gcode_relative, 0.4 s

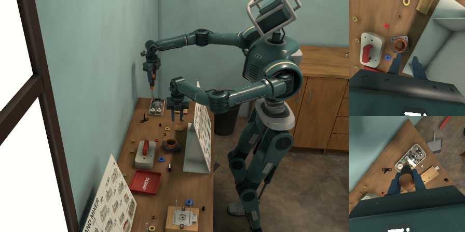R 613 -325 209, -1 -2 -100, -65 -76 2, 31. L 497 56 182, 0 -1 -100, -100 -1 0, 30. Base. Camera 654 1619 1275, -8 -82 -56, -100 8 2

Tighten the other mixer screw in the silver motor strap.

T1 G91 G1 X-0.5 Y0.4 Z-4.0 A0.0 B0.0 C0.2 S0.0
